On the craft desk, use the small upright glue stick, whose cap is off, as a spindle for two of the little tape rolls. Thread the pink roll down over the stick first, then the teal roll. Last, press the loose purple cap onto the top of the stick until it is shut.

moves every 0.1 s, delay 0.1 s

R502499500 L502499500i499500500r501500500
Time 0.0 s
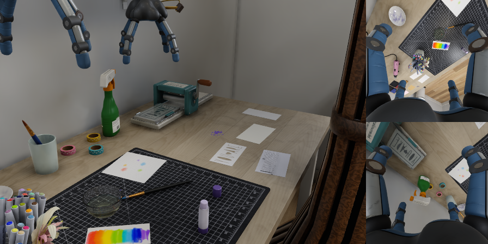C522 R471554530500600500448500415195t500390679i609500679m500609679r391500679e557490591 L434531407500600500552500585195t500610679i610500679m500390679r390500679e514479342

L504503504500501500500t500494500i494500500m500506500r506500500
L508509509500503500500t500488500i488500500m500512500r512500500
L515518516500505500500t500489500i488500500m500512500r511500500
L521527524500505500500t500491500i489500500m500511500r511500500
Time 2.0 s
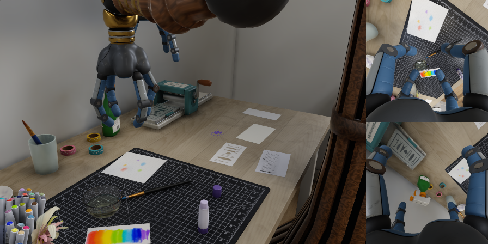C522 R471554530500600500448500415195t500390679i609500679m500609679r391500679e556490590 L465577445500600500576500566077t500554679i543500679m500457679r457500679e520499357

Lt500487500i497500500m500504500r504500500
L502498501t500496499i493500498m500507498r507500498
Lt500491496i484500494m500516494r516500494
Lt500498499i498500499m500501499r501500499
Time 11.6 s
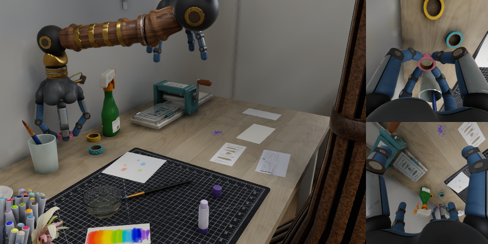C522 R494554537500600500448500415195t500390679i609500679m500609679r391500679e577497599 L411603486499600500592501538041t500530678i529500677m500470678r471500677e515517463

L532472472500506499500
L537484467499510499500
L539493464499513499500
L540498464500514499500
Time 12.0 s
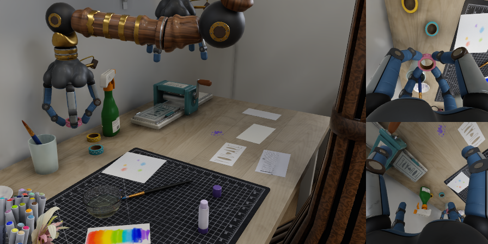C522 R494554537500600500448500415195t500390679i609500679m500609679r391500679e577497599 L425592473498600500596502527041t500530678i529500677m500470678r471500677e531526449

L541500464500515498500
L541500463500516498500
L541500464500517499500
L541500464500518499500
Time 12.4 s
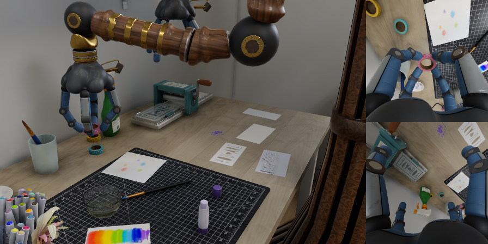C522 R494554537500600500448500415195t500390679i609500679m500609679r391500679e577497599 L442591458499600500600501504040t500530678i529500677m500470678r471500677e546531429

L541500463500518499500
L541500463500518499500m501515494e531496450
L541500464500518499500
L541500464500517499500
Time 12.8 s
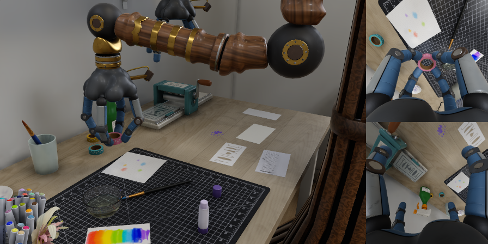C522 R494554537500600500448500415195t500390679i609500679m500609679r391500679e577497599 L460591442499600500597501476041t500530678i529500677m500470678r471500677e562529406

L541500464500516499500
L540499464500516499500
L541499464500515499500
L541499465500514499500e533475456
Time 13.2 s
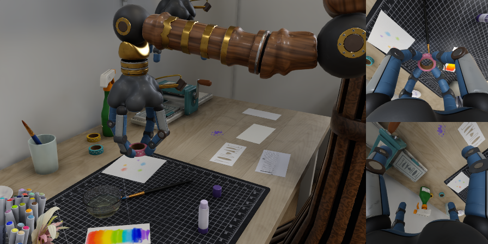C522 R494554537500600500448500415195t500390679i609500679m500609679r391500679e577497599 L478591426499600500588500453041t500530678i530500677m500470678r472500677e577521385

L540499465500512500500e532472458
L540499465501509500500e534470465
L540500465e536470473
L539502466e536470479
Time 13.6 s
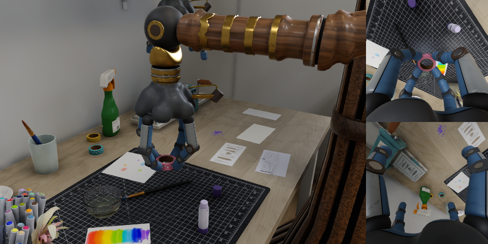C522 R494554537500600500448500415195t500390679i609500679m500609679r391500679e577497599 L496591410499600500579501439041t500530678i530500677m500470678r472500677e594507369

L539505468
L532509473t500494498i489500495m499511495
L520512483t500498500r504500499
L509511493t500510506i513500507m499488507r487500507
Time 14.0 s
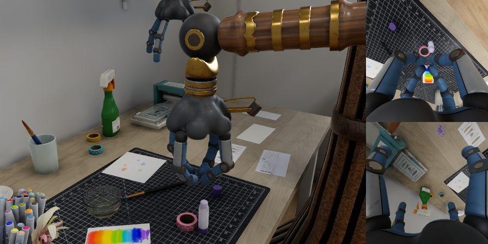C522 R494554537500600500448500415195t500390679i609500679m500609679r391500679e577497599 L511594398499600500579501439015t500520673i515500671m500485672r485500671e606497364

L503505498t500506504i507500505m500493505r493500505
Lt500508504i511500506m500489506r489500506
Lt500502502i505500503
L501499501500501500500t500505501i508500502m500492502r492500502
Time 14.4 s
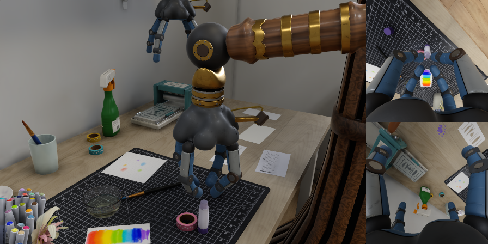C522 R494554537500600500448500415195t500390679i609500679m500609679r391500679e577497599 L512596397500600500580501439032t500527678i525500677m500475678r475500677e607497364

L498500503500506500500t500509500i511500501m500489501r489500501
L494501504500511500500t500511499i512500500m500488500r488500500
L492502505500514500500t500508500
L493502506500515500500
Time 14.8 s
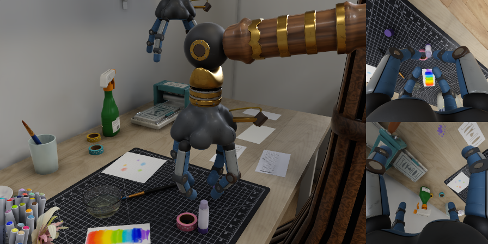C522 R494554537500600500448500415195t500390679i609500679m500609679r391500679e577497599 L510597398500600501572500430054t500537678i536500679m500464679r464500679e602497360

L493501506500517500500
L493501506500518500500
L493503506500518501500
L494505505500517501500
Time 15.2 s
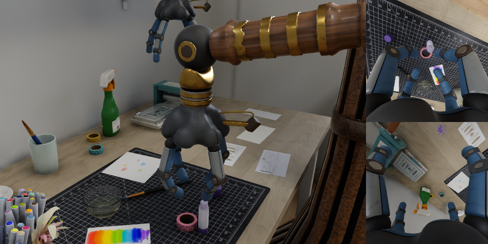C522 R494554537500600500448500415195t500390679i609500679m500609679r391500679e577497599 L506598401500600500551500414059t500540679i540500679m500461679r461500679e593496354

L494510505500515500500
L495516504500513500500
L498521503500509500500
L501524501500504501500
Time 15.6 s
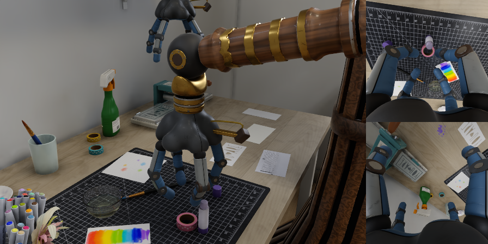C522 R494554537500600500448500415195t500390679i609500679m500609679r391500679e577497599 L503604402500600500531500405059t500540679i540500679m500461679r460500679e585497351

L501522500500501501500
L502517500
L502509501
hold
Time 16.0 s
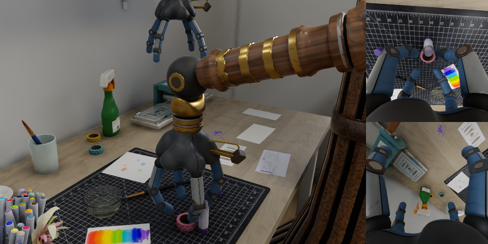C522 R494554537500600500448500415195t500390679i609500679m500609679r391500679e577497599 L503613402500600500529500404059t500540679i540500679m500461679r460500679e584499353

L501499500
hold
L501500499
L501504498
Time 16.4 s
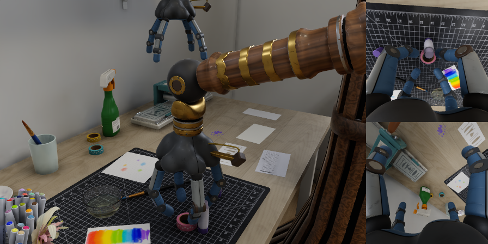C522 R494554537500600500448500415195t500390679i609500679m500609679r391500679e577497599 L503613402500600500529500404059t500540679i540500679m500461679r460500679e584499353

L501508497
L501511498
L501513499
L501511500
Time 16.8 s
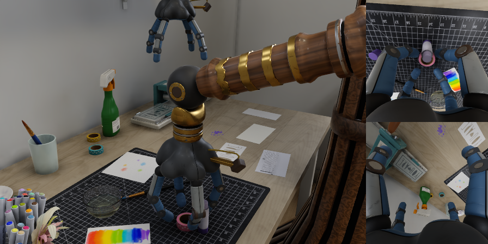C522 R494554537500600500448500415195t500390679i609500679m500609679r391500679e577497599 L503618401500600500529500404059t500540679i540500679m500461679r460500679e583501355

L501507500
L501503500
hold
hold
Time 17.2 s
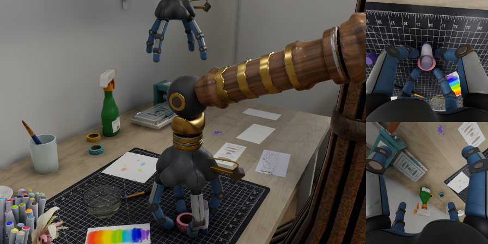C522 R494554537500600500448500415195t500390679i609500679m500609679r391500679e577497599 L503621401500600500529500404059t500540679i540500679m500461679r460500679e583501355

hold
hold
L501499501
L501499502
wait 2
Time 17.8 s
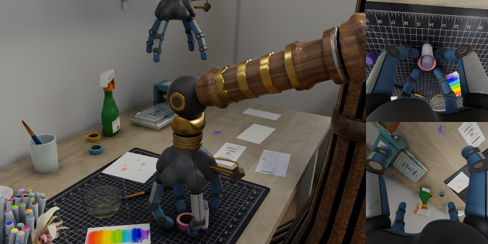C522 R494554537500600500448500415195t500390679i609500679m500609679r391500679e577497599 L503621402500600500529500404059t500540679i540500679m500461679r460500679e583501355

Lt500499500
Lt500494500i494500500m500506500r505500500
Lt500488500i489500500m500511500r511500500
Lt500492500i492500500m500508500r508500500
Lt500496498i494500498m500506498r506500498
Lt500492496i488500495m500512495r511500495
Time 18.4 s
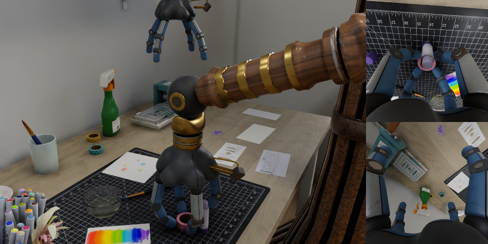C522 R494554537500600500448500415195t500390679i609500679m500609679r391500679e577497599 L503621402500600500529500404042t500530679i532500679m500468679r468500679e583501355

L501499500t500488494i483500492m500517492r517500492
L501496500
L501491500
L501484500
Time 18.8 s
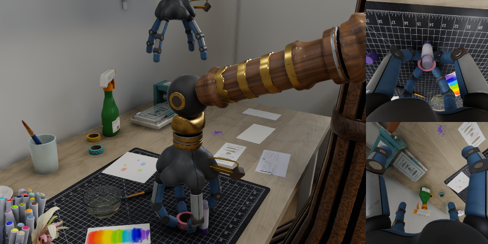C522 R494554537500600500448500415195t500390679i609500679m500609679r391500679e577497599 L503620402500600500529500404039t500529678i530500678m500470678r470500677e583501355

L501476500
L501471500
L502469500
L502468501
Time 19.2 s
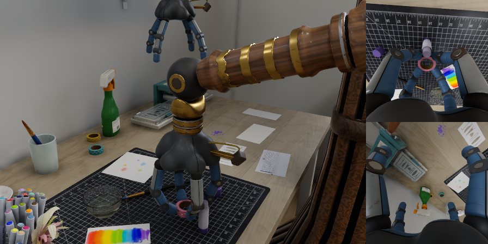C522 R494554537500600500448500415195t500390679i609500679m500609679r391500679e577497599 L503609402500600500529500404039t500529678i530500678m500470678r470500677e586497352

L502468500e501489490
L508475496
L519486490
L522494489
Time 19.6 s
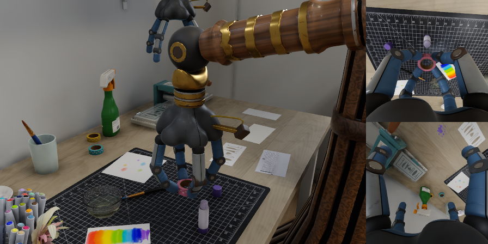C522 R494554537500600500448500415195t500390679i609500679m500609679r391500679e577497599 L505597400500600500529500404039t500528678i530500678m500470678r470500677e590490347

L518498491
L512500495
L505500498
hold
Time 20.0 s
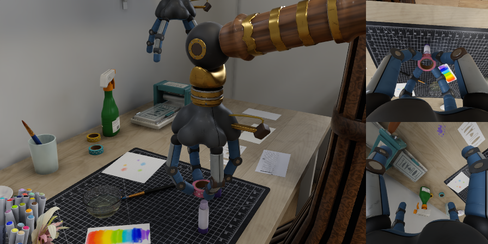C522 R494554537500600500448500415195t500390679i609500679m500609679r391500679e577497599 L512596397500600500529500404039t500529678i530500678m500470678r470500677e594487346

L501499500
hold
L502504500
L502511500
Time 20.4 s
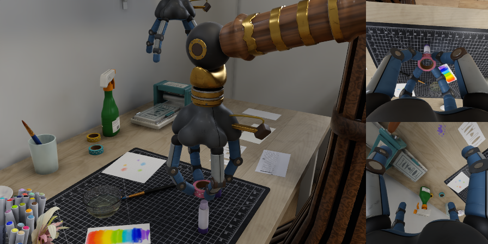C522 R494554537500600500448500415195t500390679i609500679m500609679r391500679e577497599 L512597397500600500529500404039t500529678i530500678m500470678r470500677e594487346

L501518500
L501524501t500490496m501516493
L501526501
L501526500
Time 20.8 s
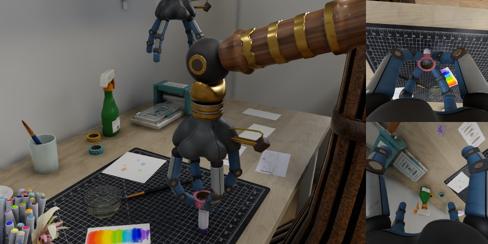C522 R494554537500600500448500415195t500390679i609500679m500609679r391500679e577497599 L512606397500600500529500404038t500529678i530500678m500470678r470500677e592491349

L501526500
L501526500
L501521500
L502515500
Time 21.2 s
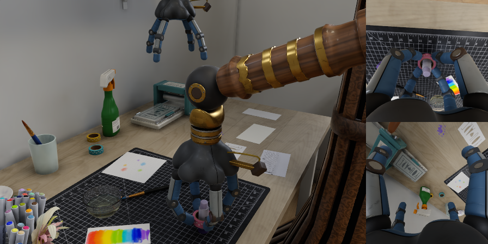C522 R494554537500600500448500415195t500390679i609500679m500609679r391500679e577497599 L512618397500600500529500404038t500529678i530500678m500471678r470500677e590495352

L502508500
hold
hold
Lm501515493r514501494
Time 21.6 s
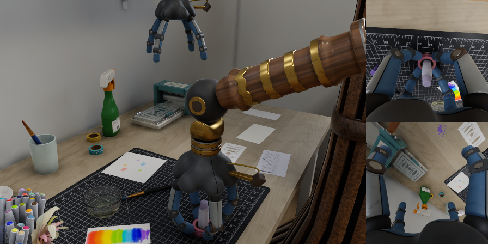C522 R494554537500600500448500415195t500390679i609500679m500609679r391500679e577497599 L512621397500600500529500404038t500529678i530500678m500471678r470500678e589496353

Lt500495498i493500497m501507497r507500497
Lt500501500i500500501m500500501r500499500
Li501500500m500499500r499500500
Lt500502500i501500500m500499500r498500500
L501500500i502500499m500498499
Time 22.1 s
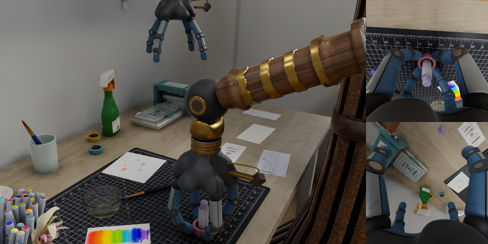C522 R494554537500600500448500415195t500390679i609500679m500609679r391500679e577497599 L512621397500600500529500404042t500531678i532500679m500469679r468500678e589496353

Lt500503499i503500499m500497499r497500499
Lt500506500i506500500m500494500r495500500
Li504500501m500495501r495500501
Lt500504501i503500501
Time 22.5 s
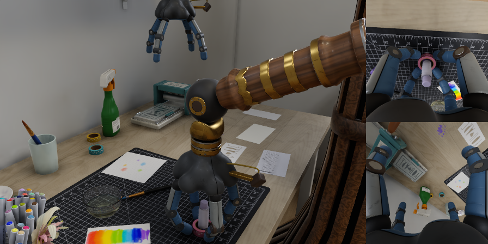C522 R494554537500600500448500415195t500390679i609500679m500609679r391500679e577497599 L512621397500600500529500404053t500536678i536500678m500464678r464500678e589496353

hold
L501494501
L501485501
L501473500
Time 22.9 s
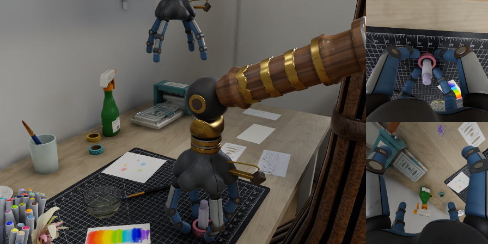C522 R494554537500600500448500415195t500390679i609500679m500609679r391500679e577497599 L512618397500600500529500404055t500537679i537500679m500463679r463500679e590495352

L501460500
L499453503
L496452508
L488460519500499500500
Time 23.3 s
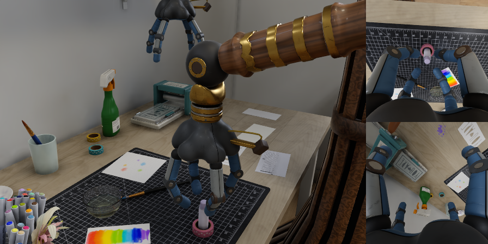C522 R494554537500600500448500415195t500390679i609500679m500609679r391500679e577497599 L511599398500600500529500404055t500537679i537500679m500463679r463500679e593489348

L479473531500496500500
L472487539500494499500
L470497542500493499500
L470502542500492500500
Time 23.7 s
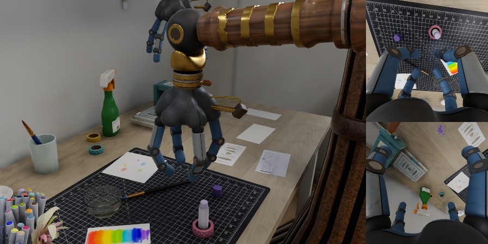C522 R494554537500600500448500415195t500390679i609500679m500609679r391500679e577497599 L499592414500600501537500407055t500537679i537500679m500463679r463500679e583501356

L471504542499491501500
L471504542499491501500e469533538
L470504541500491500500
L469504540500491500500
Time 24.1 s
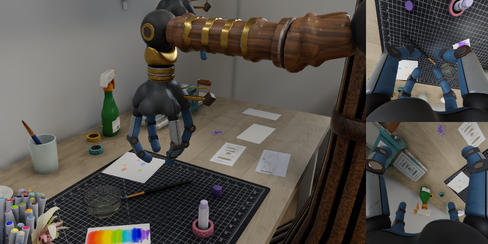C522 R494554537500600500448500415195t500390679i609500679m500609679r391500679e577497599 L485594432501600500549500413055t500537679i537500679m500463679r463500679e570516373

L468503539500490501500
L467503539500490501500
L467503539500491501500
L467503538500491501500
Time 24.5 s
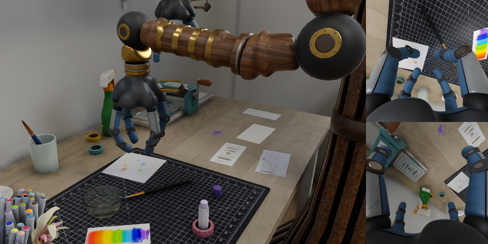C522 R494554537500600500448500415195t500390679i609500679m500609679r391500679e577497599 L470596450501600501562500421055t500537679i537500679m500463679r463500679e559527396

L467503537499491501500
L466503538499491501500
L466503538500492501500
L466503537500493502500
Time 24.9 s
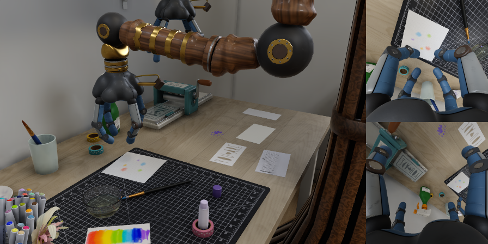C522 R494554537500600500448500415195t500390679i609500679m500609679r391500679e577497599 L454598467501600500572499430055t500537679i537500679m500463679r463500679e549531424

L465503536499494502500
L465505536499496501500
L466509536e473487560
L470518531e475485548
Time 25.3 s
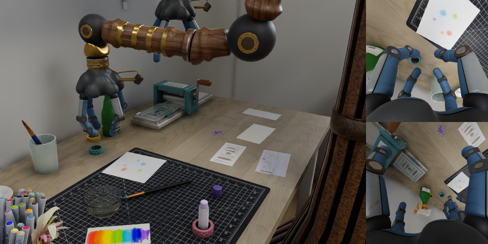C522 R494554537500600500448500415195t500390679i609500679m500609679r391500679e577497599 L439601483502600500576499435055t500537679i537500679m500463679r463500679e537527451

L476527525500500502500e476486534
L485529514e482489520
L495524504
L500515498
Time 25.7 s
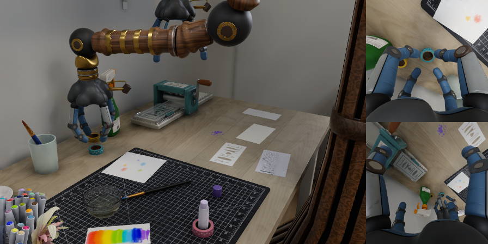C522 R494554537500600500448500415195t500390679i609500679m500609679r391500679e577497599 L431613491501600500576499435055t500537679i537500679m500463679r463500679e529522461

hold
L501501498
L501500499
hold
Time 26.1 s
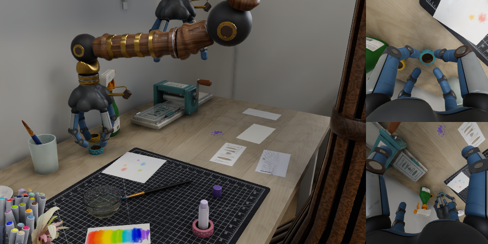C522 R494554537500600500448500415195t500390679i609500679m500609679r391500679e577497599 L431614490500600500576500435055t500537679i537500679m500463679r463500679e530523461

hold
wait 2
L501499498
hold
hold
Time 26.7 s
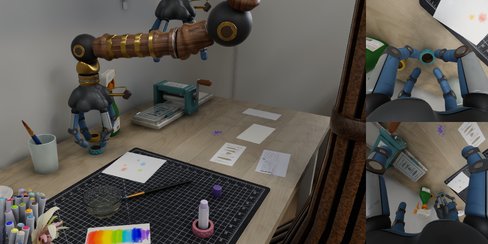C522 R494554537500600500448500415195t500390679i609500679m500609679r391500679e577497599 L431614490500600500576500435055t500537679i537500679m500463679r463500679e530523460

L501501500
L501507500
L500513499
L500515499
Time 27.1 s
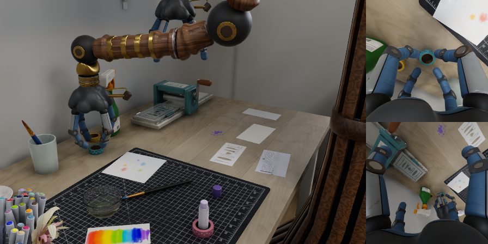C522 R494554537500600500448500415195t500390679i609500679m500609679r391500679e577497599 L431617490500600500576500435055t500537679i537500679m500463679r463500679e529523461

L501512499
L501506500
hold
L501499499
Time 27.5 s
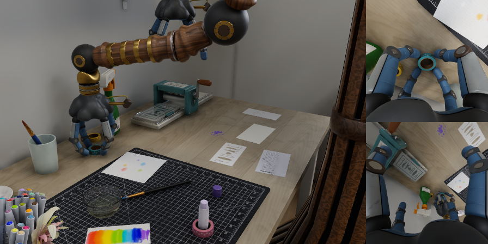C522 R494554537500600500448500415195t500390679i609500679m500609679r391500679e577497599 L431621490500600500576500435055t500537679i537500679m500463679r463500679e528522461

hold
Lt500497500i498500500m500502500r502500500
Lt500495500i496500500m500505500r508500500
Lt500495500i495500500r509500500
